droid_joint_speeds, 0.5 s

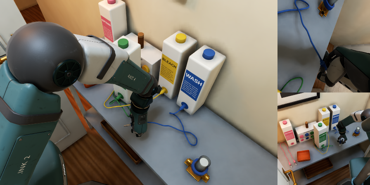R joints -33 39 108 53 114, 396 249 75, -32 44 -84, -3 -89 -46, 3, tips 18 33 106, 18 59 108, 7 45 62. Torso joints 705. Base. Camera 334 -94 760, 16 58 -80, 96 -27 -1

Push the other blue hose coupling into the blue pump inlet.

[-0.04, -0.22, 0.26, -0.50, -0.93, 1.00, 0.000, 0.000, 0.000, 0.000, 0.000, 0.000, 0.000, 0.000, 0.000, 0.000, 0.000, 0.000, 0.000]
